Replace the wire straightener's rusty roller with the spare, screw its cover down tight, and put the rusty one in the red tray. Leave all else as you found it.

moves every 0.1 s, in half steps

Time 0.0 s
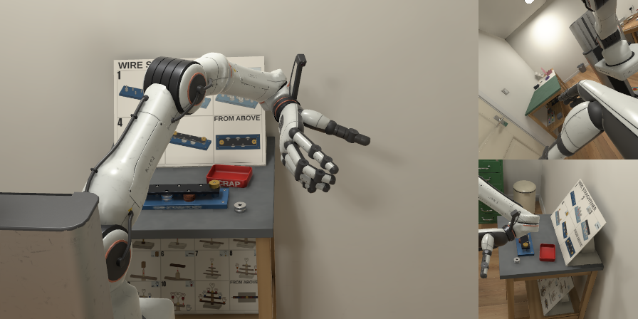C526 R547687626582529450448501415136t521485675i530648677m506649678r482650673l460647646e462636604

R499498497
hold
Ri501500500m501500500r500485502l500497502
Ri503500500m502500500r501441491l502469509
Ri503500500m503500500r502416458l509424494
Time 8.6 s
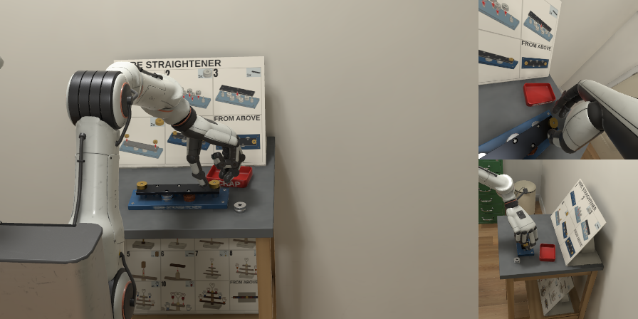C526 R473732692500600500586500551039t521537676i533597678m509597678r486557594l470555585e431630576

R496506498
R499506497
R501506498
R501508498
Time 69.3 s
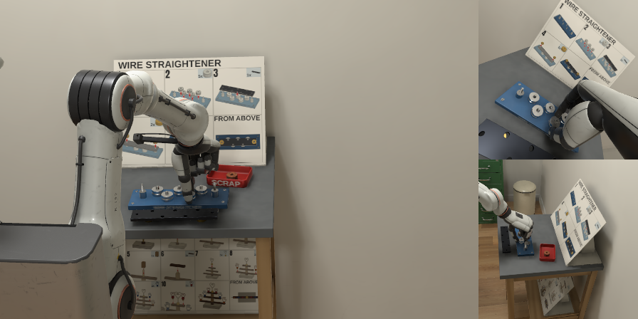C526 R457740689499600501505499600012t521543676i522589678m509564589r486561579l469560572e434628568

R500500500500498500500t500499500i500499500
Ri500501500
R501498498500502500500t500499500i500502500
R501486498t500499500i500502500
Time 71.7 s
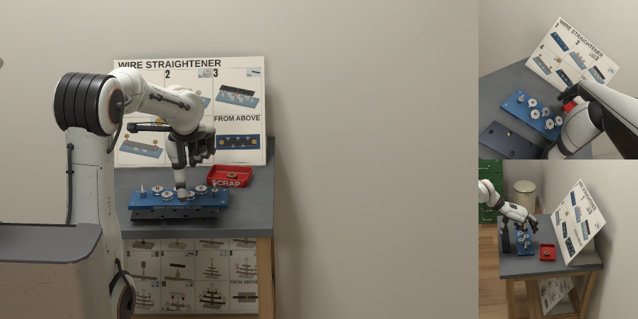C526 R455727685500600507503493600136t521485676i534644678m509645678r486557594l470556585e431625557

R497498492t500512501i500485501m500488500
R495498487t501513501i500488500m500488500
R493498481i500488500m500488500
R491498476i500488500m500488500
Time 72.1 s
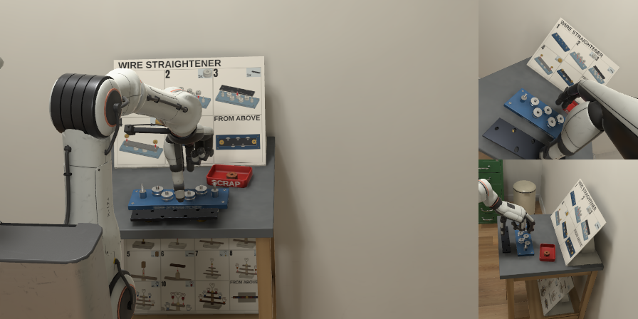C526 R454727682500600507503493600105t522501678i533626678m509628678r486557594l470556585e430624555

R491498472t499503498i500488500m500488500
R489500466t499508499i500488500m500488500
R488500464t500511500i500488500m500488500
R486502463t500512500i500495500m500489500
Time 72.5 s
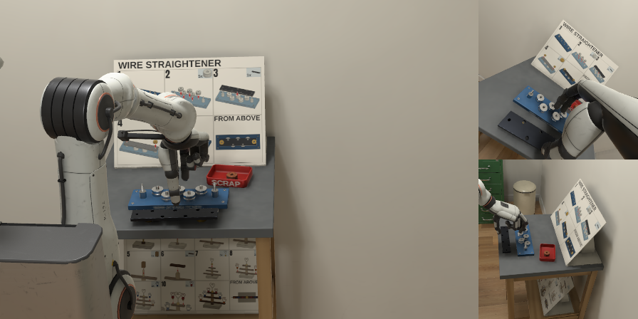C526 R451727675500600508503492600081t521509677i534611678m509613678r486557594l470556585e428623548

R487504465t500512500i500496500m500495500
R490510473t500511500i500498500m500497500
R492514479t500499500i500499500
R495518487t500502500i500496500m500497500r500500499l500500499
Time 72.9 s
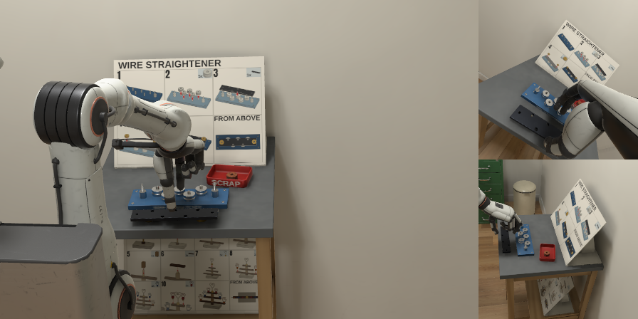C526 R449730670500600508503492600068t521520677i533609678m509609678r486557594l470556585e426623543

R499518493t500502500i500499500m500499500r500501500l500499500
R500520496t500506500l500499500
R501516498t500501500r500500501l500500501
R502510501t500505500i500498500m500498500r500500499l500501499
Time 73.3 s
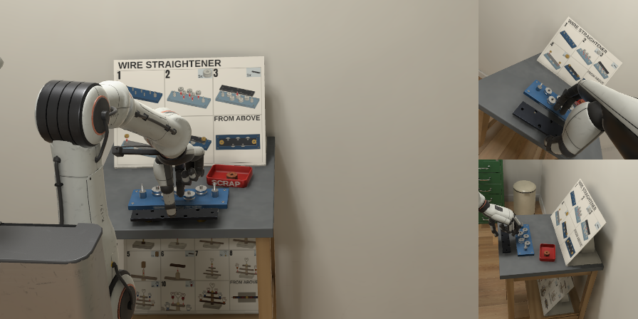C526 R449734669500600507503493600064t521522677i534608678m509607678r486557594l470555585e427623545

R500508500t500503500i500501500m500501500r499500500l500501500
R501506498i500501500
R501504498r500500501
hold
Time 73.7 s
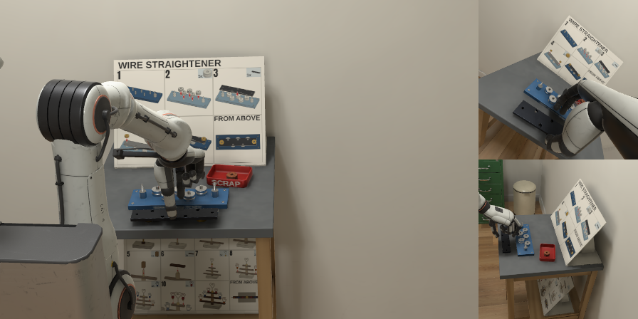C526 R449735669500600507503493600062t521525677i534608678m509608678r486557594l469556585e427623546

hold
R500500500
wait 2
R501500498
hold
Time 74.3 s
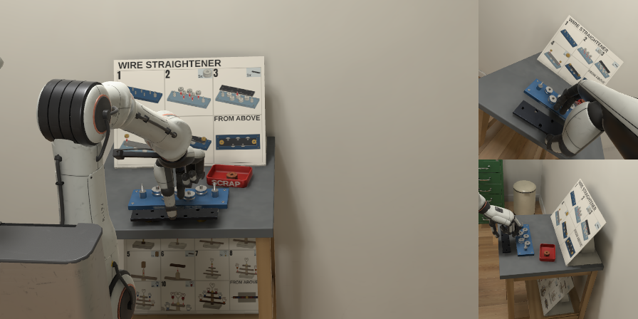C526 R449736669500600507503493600062t521525677i534608678m509608678r486557594l469556585e427623546

hold
hold
R499512497t500505500i500495500m500495500
R499524497
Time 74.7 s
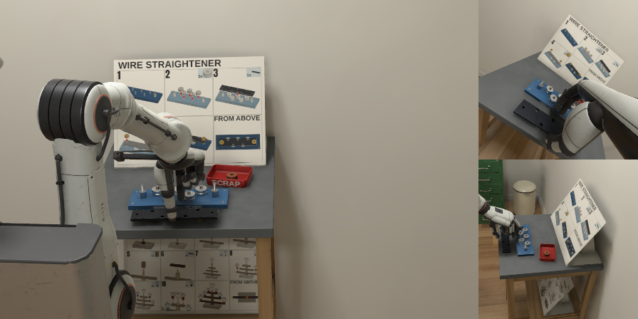C526 R449737669500600507503493600060t521526677i534607678m509607678r486557594l469556585e427623546

R499526497t500505500i500495500m500495500
R501520498t500504500i500495500m500495500
R501512498t500504500i500495500m500495500
R501506498t500504500i500495500m500495500
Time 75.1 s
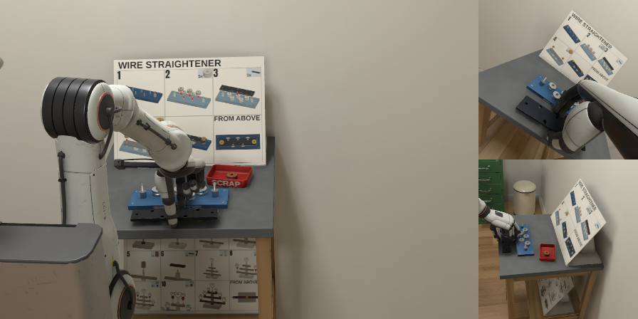C526 R449742669500600507503493600045t522532677i534599678m509599678r486557594l469556585e428623549

Rt500504500i500495500m500495500
Rt500505500i500495500m500495500
Rt500505500i500495500m500495500
Rt500504499i500498499m500498499
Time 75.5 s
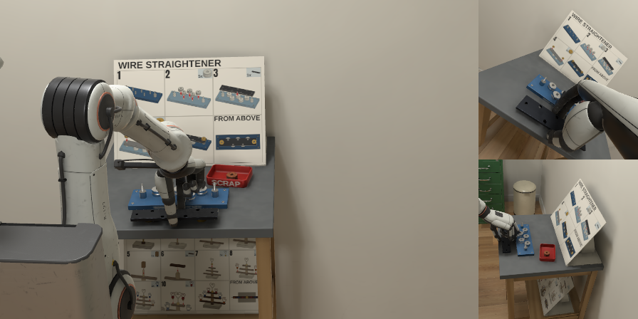C526 R449742669500600507503493600039t522535677i534595678m509596678r486557594l469556585e428623549

Rt501513496i499494498m500494497r500500496l501500497
Rt501523494i499490497m500491496
Rt502525493i498488497m500489496r500500496l501501496
Rm499488496r500500496l501501496
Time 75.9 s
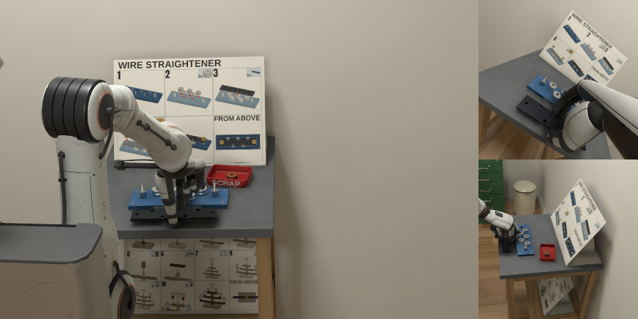C526 R449742669500600507503493600036t522537676i533595678m509595677r486557590l470556581e428624549

Ri498488497r500500496
Rr500501496l501501497
Rr500501496l500501497
hold
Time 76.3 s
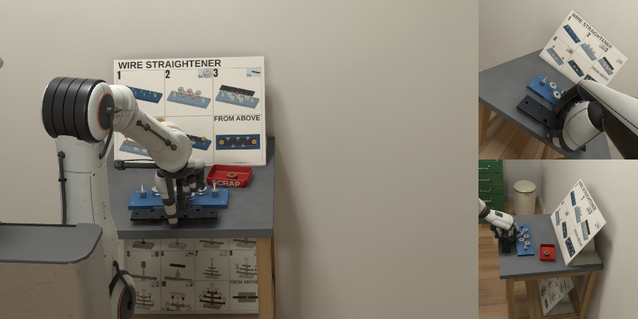C526 R449742669500600507503493600036t522537676i533595678m508595677r486558585l470558576e428624549

R500490500r499501496l500501497
R501474498
R500456504r499501497l500501497
R501442516
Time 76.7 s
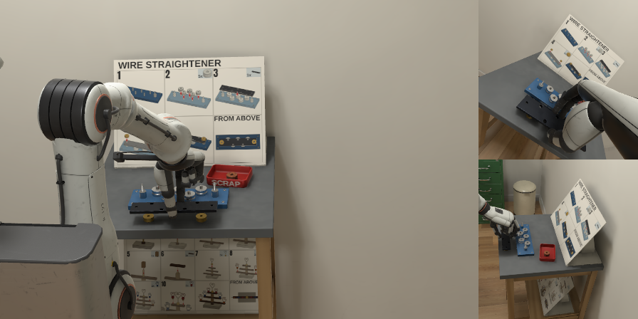C526 R449737669500600507503493600036t522537676i533595678m508595677r486559581l469559574e427623547

R501448540t501524494r500502498
R502470572
R502492585500502500500
R501498578
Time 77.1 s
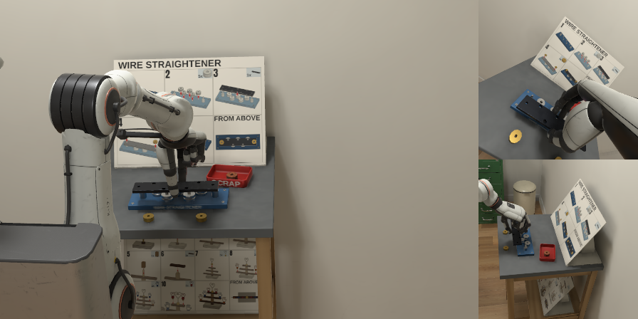C526 R449730683500600506504494600036t522537676i533594678m508595677r486560580l469559572e430624555

R502498558
R501498536
R500496520
R498496508
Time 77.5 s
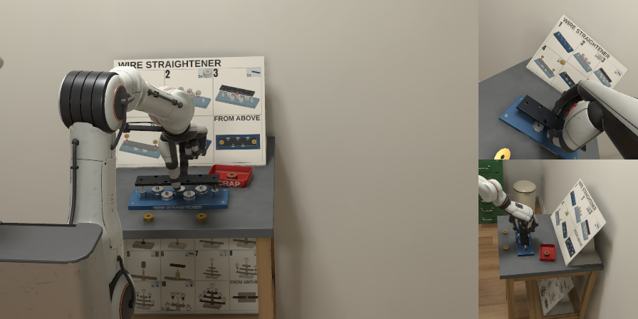C526 R450730693500600506504494600036t522537676i533594678m508595677r486560580l469559572e431626564

R499496502
hold
R501496498502500501500
hold
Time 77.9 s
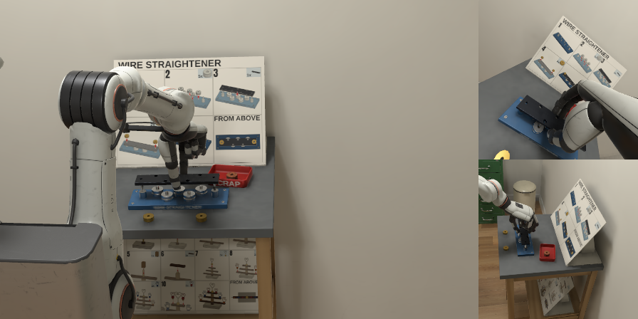C526 R450730693500600507504493600036t522537676i533594678m508595677r486560580l469559572e431626564

hold
hold
R500500500
R502504501497500501500
R502506501
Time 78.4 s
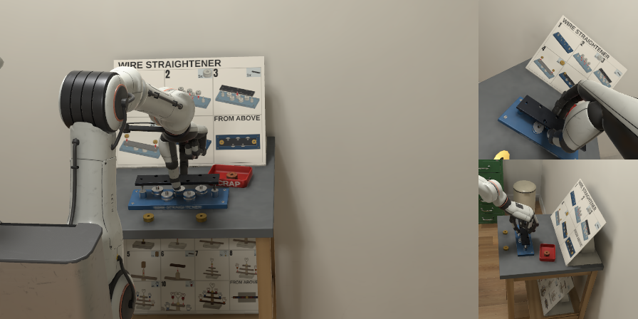C526 R450731693500600507504493600036t522537676i533594678m508595677r486560580l469559572e432627565

R501506498
R499508497
R499508497
R501506498
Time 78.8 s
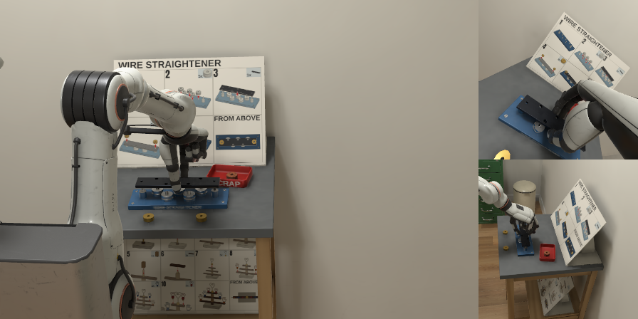C526 R450733693499600506504494600036t522537676i533594678m508595677r486560580l469559572e432627566

R501506498
R501506498
R501506498
R501506498
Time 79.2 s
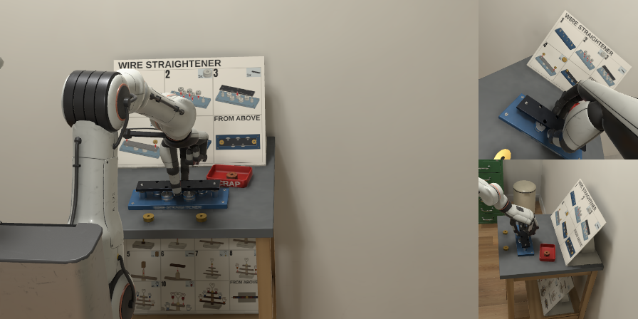C526 R450735693500600506504494600036t522537676i533594678m508595677r486560580l469559572e432627567

R501506498
R501508498
R499508497
hold
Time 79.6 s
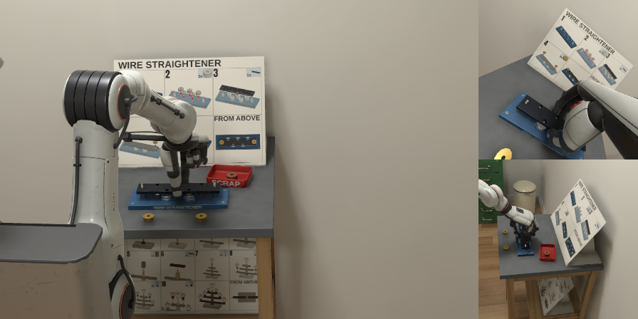C526 R450737693500600506504494600036t522537676i533594678m508595677r486560580l469559572e432627567

R499502497
hold
hold
Rt501518496i499491498m500492498
R501500498500498500500t500506499i500497499m500497499
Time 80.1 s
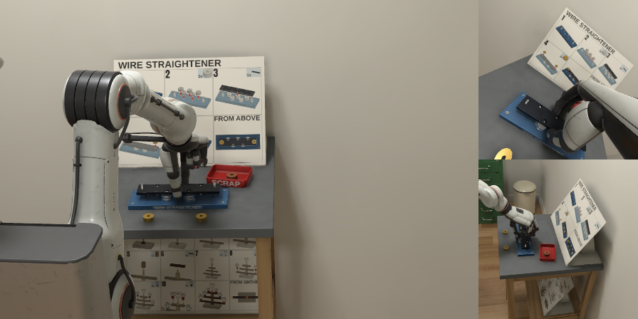C526 R450737693500600506504494600036t521537676i533595678m508595678r486560580l469559572e432627568

Rt500499500i500501500m500501500
R501500498500502500500t500499500i500501500
Rt500498500i500502500m500502500
R499496497t500498500i500502500m500502500
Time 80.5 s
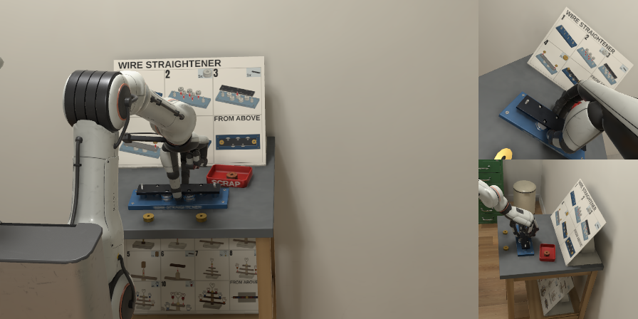C526 R450738693500600506505494600041t521534677i533596678m508597678r486560580l469559572e432627568

R499484497t500497500i500503500m500503500
R499470497
R492462488500504500500t500499500r500499502l501498503
R482464476498508499500i500501500m500501500r500499505l501496504
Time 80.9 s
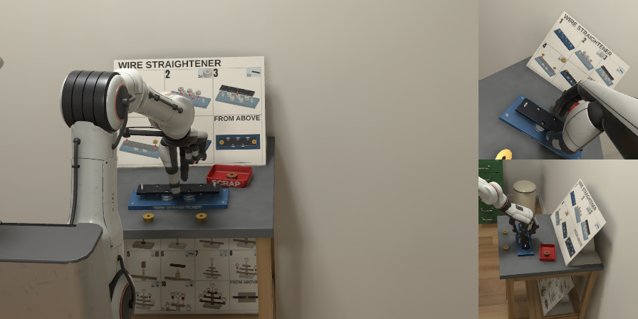C526 R449733692500600506506494600046t521532677i533599678m508599678r486560580l469559573e431626564

R472476461497514501500r500496507l501497508
R466488451496518500500r500498509l500499505
R460494444496520500500l500500503
R457498440494520499500r500501505l501500502
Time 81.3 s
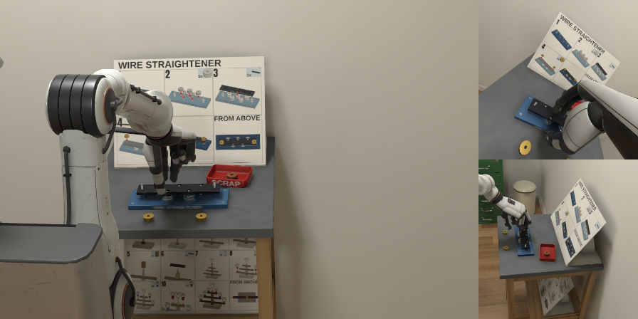C526 R442729683500600505519496598047t521532677i533600678m508600678r486557590l469556580e428624553

R455502440493522501500r500500503l501500502
R458508443493522501500l501500502
R469522457496516500500r500500502l500500503
R483536475496508498500
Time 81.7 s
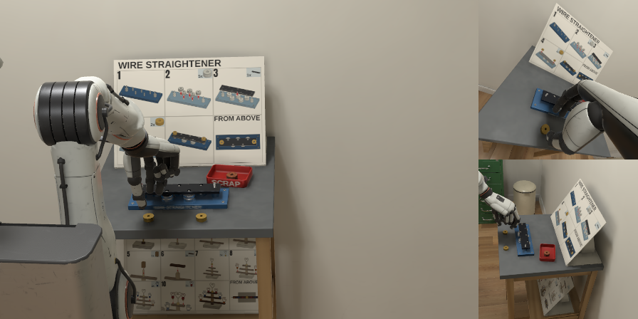C526 R433732671500600502534498594047t521532677i533600678m508600678r486557593l470555583e426623544

R492536489
R497526496497500501500
R501512498
R501506498
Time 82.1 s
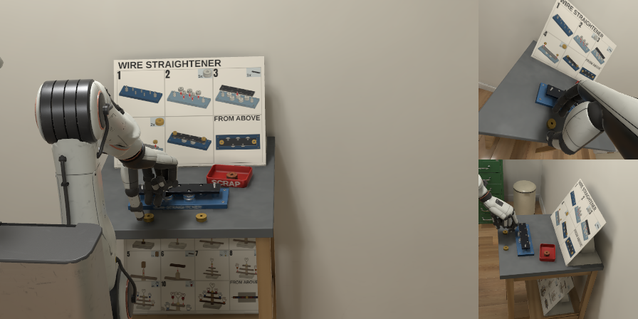C526 R432737670500600500535500594047t521532677i533600678m508600678r486557594l469556584e426623546

hold
hold
hold
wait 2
R502510501t500505500i500496500m500495500
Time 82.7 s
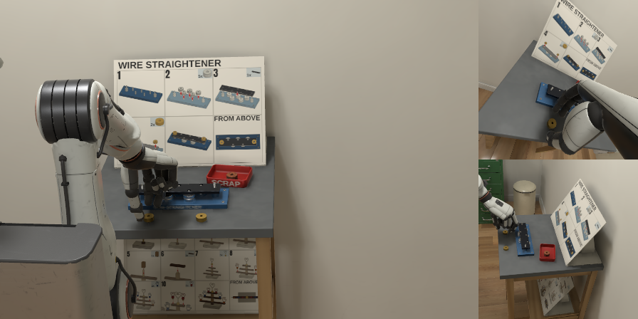C526 R432738670500600500535500594047t521532677i533600678m508600678r486557594l469556584e426623547

R503520504
R504524502t500505500i500496500m501495500
R502518501t500504500i500496500m501495500
R501512498t500504500i500496500m500495500
